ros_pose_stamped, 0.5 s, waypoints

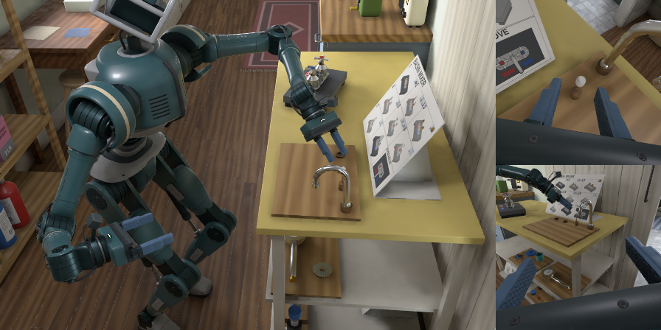R 334 -399 183, 52 85 -7, 84 -50 23, 110. L 598 119 117, 67 -37 -64, -50 -87 -2, 42. Base. Camera 899 -1010 952, -37 71 -60, 90 44 -5
right_pose: {position: {x: 0.3335, y: -0.3987, z: 0.1825}, orientation: {x: -0.594, y: -0.427, z: -0.629, w: 0.263}}
right_gripper: {position: 0.1100}
left_pose: {position: {x: 0.5985, y: 0.1188, z: 0.1174}, orientation: {x: 0.874, y: -0.236, z: 0.412, w: 0.101}}
left_gripper: {position: 0.0416}
base: {forward: 0.0000, left: 0.0000, turn_left: 0.000}

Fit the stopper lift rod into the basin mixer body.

right_pose: {position: {x: 0.3333, y: -0.3986, z: 0.1827}, orientation: {x: -0.594, y: -0.427, z: -0.629, w: 0.263}}
left_pose: {position: {x: 0.6023, y: 0.1137, z: 0.1184}, orientation: {x: 0.872, y: -0.241, z: 0.413, w: 0.106}}
